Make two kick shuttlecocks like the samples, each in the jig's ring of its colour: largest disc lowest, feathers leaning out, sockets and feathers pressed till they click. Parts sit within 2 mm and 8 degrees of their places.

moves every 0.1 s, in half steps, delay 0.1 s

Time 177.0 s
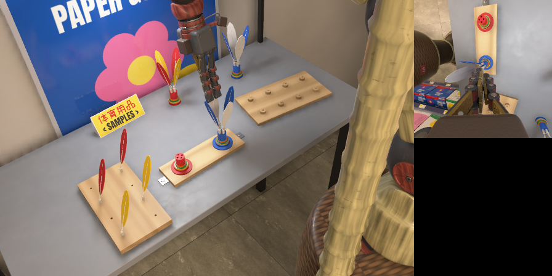C544 R492675471518596477441529575000e534548419

hold
hold
R503500497
R503502497
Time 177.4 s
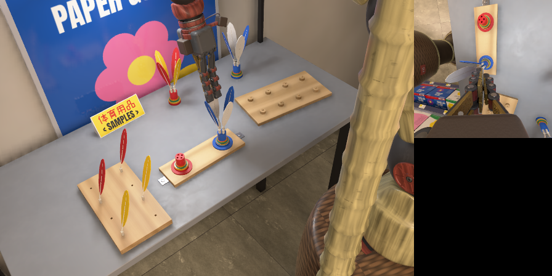C544 R492675471518596477441529575000e534548419

R503506497
R503508497
R504510499
R503508500
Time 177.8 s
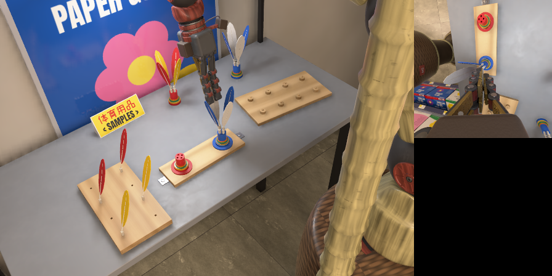C544 R492677471518596477441529575000e534549419

R503508500
R501508499
R503510497
R503512497500500500500
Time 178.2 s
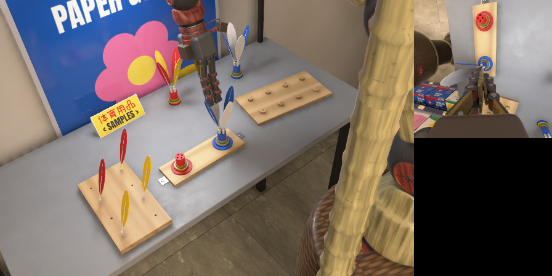C544 R492679471518596477441529575000e533550420

R503516497
R503520497
R503498497
R504496496
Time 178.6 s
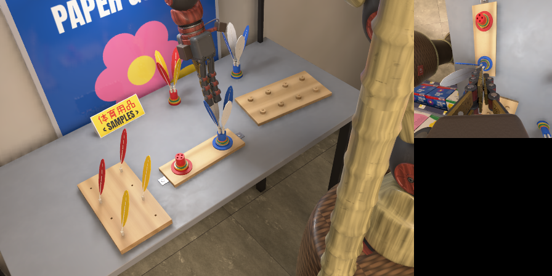C544 R492679472519595476441530575000e532551421

hold
hold
hold
hold
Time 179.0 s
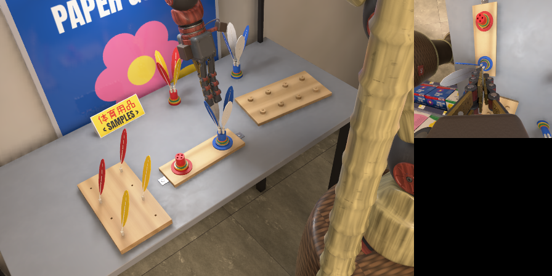C544 R492679471519596477441530575000e533550420

R504498499500500500510
R506498497500500500509
hold
hold
R501496499
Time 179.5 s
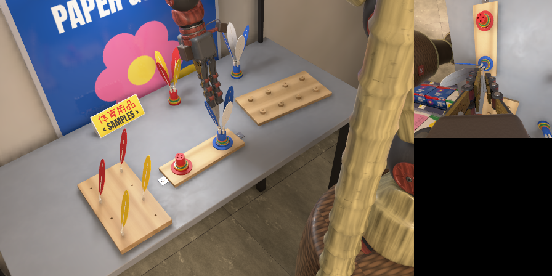C544 R492679471519595477441530575013e533550420

hold
hold
hold
R501486501500500500507
R499474504
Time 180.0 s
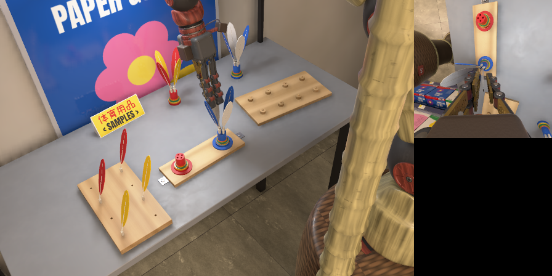C544 R492679471519596477441530575015e533550420

R494454508
R490440510500504500500
R484428510501514501500
R477428503500528500500
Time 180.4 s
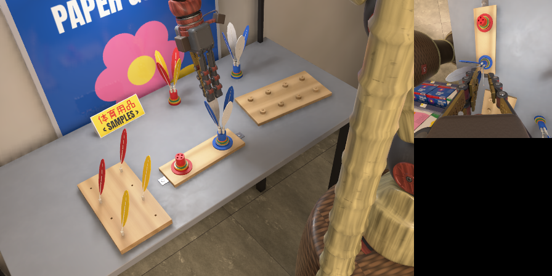C544 R491672473519596477442530576022e534548419

R471444481499546501500
R460464458499560501500
R451490427500572500500
R445506403500576500500
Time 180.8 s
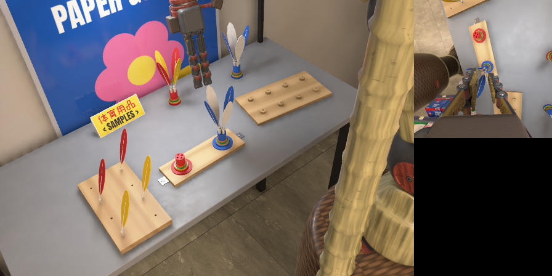C544 R484661470511596473465529589022e536544416

R438516387500578500500
R437520383499578501500
R438522382499578501500
R441524385500578503500
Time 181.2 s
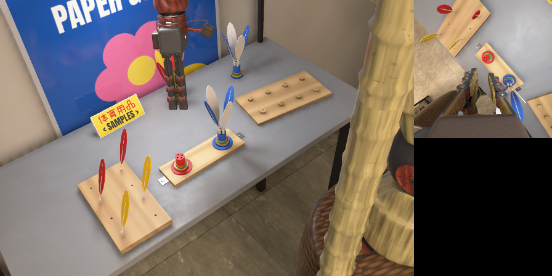C544 R472664449496596471515529595022e536539406

R445522395500578503500
R455522407499574501500
R466520433499562501500
R475522454500548503500
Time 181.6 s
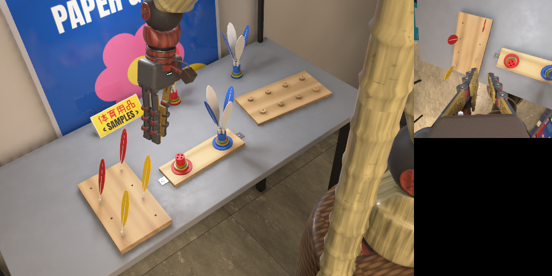C544 R460669429482596478561528574022e537534394

R486520477500530503500
R496514487499516501500
R501506496
hold
